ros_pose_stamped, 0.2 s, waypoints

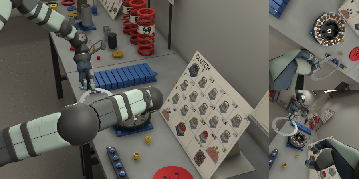R 586 -28 252, -4 25 -97, 51 84 19, 30, tips 13 18 104, 20 60 105, 5 61 105, -8 34 56. L 488 246 185, -1 -96 -29, -1 -29 96, 0, tips 13 -36 104, 21 -44 105, 5 -44 105, -8 -36 47. Base. Camera 224 -991 1054, 27 78 -57, 94 -33 -1
right_pose: {position: {x: 0.5861, y: -0.0280, z: 0.2522}, orientation: {x: -0.257, y: -0.958, z: -0.116, w: 0.054}}
right_gripper: {position: 0.0296}
right_thumb: {thumb_x: 0.0127, thumb_y: 0.0182, thumb_z: 0.1043}
right_index: {index_x: 0.0196, index_y: 0.0601, index_z: 0.1051}
right_middle: {middle_x: 0.0051, middle_y: 0.0606, middle_z: 0.1050}
right_ring: {ring_x: -0.0083, ring_y: 0.0339, ring_z: 0.0559}
left_pose: {position: {x: 0.4882, y: 0.2456, z: 0.1854}, orientation: {x: 0.802, y: -0.006, z: -0.002, w: 0.597}}
left_gripper: {position: 0.0000}
left_thumb: {thumb_x: 0.0126, thumb_y: -0.0357, thumb_z: 0.1041}
left_index: {index_x: 0.0205, index_y: -0.0435, index_z: 0.1051}
left_middle: {middle_x: 0.0046, middle_y: -0.0439, middle_z: 0.1045}
left_ring: {ring_x: -0.0084, ring_y: -0.0357, ring_z: 0.0470}
base: {forward: 0.0000, left: 0.0000, turn_left: 0.000}

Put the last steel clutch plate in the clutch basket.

right_pose: {position: {x: 0.5857, y: -0.0273, z: 0.2525}, orientation: {x: -0.259, y: -0.957, z: -0.115, w: 0.054}}
right_thumb: {thumb_x: 0.0128, thumb_y: 0.0184, thumb_z: 0.1042}
right_index: {index_x: 0.0195, index_y: 0.0606, index_z: 0.1055}
right_middle: {middle_x: 0.0051, middle_y: 0.0611, middle_z: 0.1054}
right_ring: {ring_x: -0.0084, ring_y: 0.0347, ring_z: 0.0554}
left_pose: {position: {x: 0.4949, y: 0.2407, z: 0.1893}, orientation: {x: 0.803, y: -0.025, z: -0.013, w: 0.595}}
left_thumb: {thumb_x: 0.0177, thumb_y: -0.0687, thumb_z: 0.0838}
left_index: {index_x: 0.0152, index_y: -0.0269, index_z: 0.0963}
left_middle: {middle_x: 0.0040, middle_y: -0.0294, middle_z: 0.0955}
left_ring: {ring_x: -0.0083, ring_y: -0.0357, ring_z: 0.0469}
base: {forward: -0.0004, left: -0.0001, turn_left: 0.000}
